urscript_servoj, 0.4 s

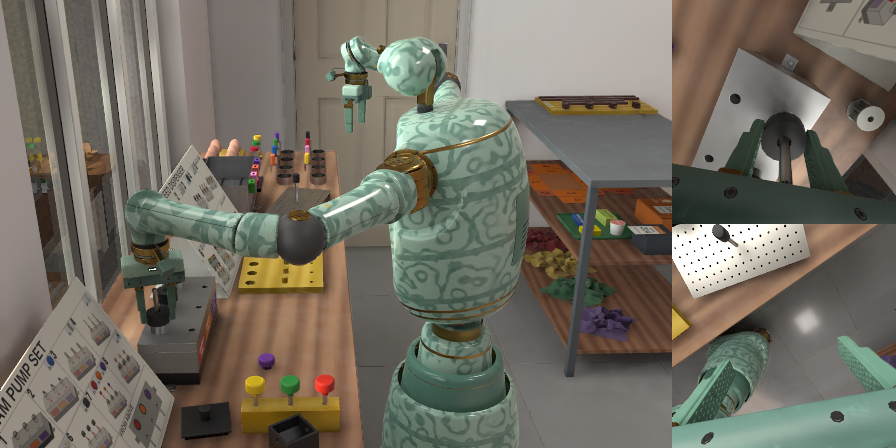R joints 133 80 -96 110 161 -145 89, 404 -429 253, 0 0 -100, 0 -100 0, 110. L joints 93 75 -77 77 -131 115 90, 488 556 111, 0 0 -100, 81 59 0, 42. Torso joints 250. Base. Camera -251 1640 807, 30 -88 -37, -95 -33 0
servoj([2.3210, 1.4032, -1.6794, 1.9192, 2.8185, -2.5304, 1.5615]) # right
rq_move(0) # right
servoj([1.6183, 1.3117, -1.3413, 1.3479, -2.2933, 2.0098, 1.5630]) # left
rq_move(157) # left
set_torso([0.250])
set_base([0.000, 0.000, 0.0000])

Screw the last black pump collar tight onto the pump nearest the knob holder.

servoj([2.3165, 1.4029, -1.6787, 1.9187, 2.8131, -2.5257, 1.5571]) # right
servoj([1.7104, 1.3120, -1.4641, 1.3431, -2.2430, 1.9719, 0.8937]) # left
rq_move(177) # left
set_base([0.000, 0.000, 0.0001])
